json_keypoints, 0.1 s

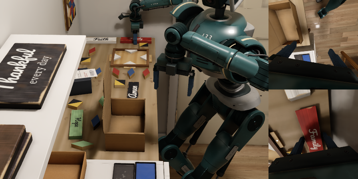R 117 -663 14, -2 -5 -100, -42 -91 6, 64. L 368 249 251, 0 -1 -100, -71 71 0, 110. Base. Camera 964 1296 978, -34 -78 -52, -92 39 0
{"right": {"points": [120.0, -657.0, 134.2, 134.8, -625.3, 12.0, 99.7, -701.3, 16.8]}, "left": {"points": [368.3, 250.2, 371.0, 322.4, 295.4, 250.7, 414.4, 203.5, 251.4]}, "base": [0.0, 0.0, 0.000]}

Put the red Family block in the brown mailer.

{"right": {"points": [120.0, -656.9, 134.5, 126.6, -642.8, 13.4, 107.8, -683.6, 16.0]}, "base": [-0.2, 0.1, 0.000]}
